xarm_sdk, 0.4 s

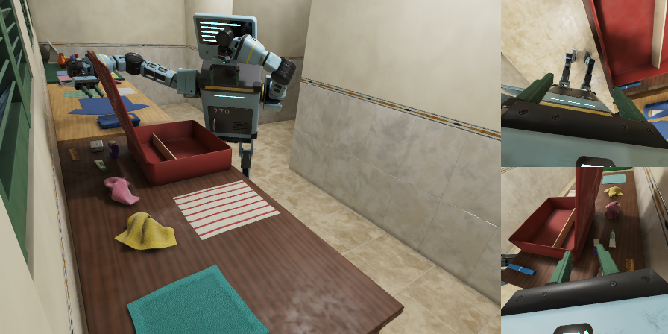R 373 -645 263, 52 72 -46, 83 -55 7, 45. L 330 -12 358, -12 0 -99, 0 -100 0, 110. Base. Camera 1812 151 654, -89 0 -45, -4 100 6
right.set_servo_cartesian([373.3, -644.9, 263.4, 171.7, -62.1, 63.5])
right.set_gripper_position(345)
left.set_servo_cartesian([330.3, -12.4, 358.1, 179.9, 7.1, 0.1])
left.set_gripper_position(850)
base.move(0.0, 0.0, 0.0)

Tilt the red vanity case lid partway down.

right.set_servo_cartesian([380.2, -631.0, 278.4, 187.3, -73.2, 39.6])
left.set_servo_cartesian([330.4, -12.4, 358.1, 179.9, 7.1, 0.1])
base.move(-0.1, -0.1, 0.0)
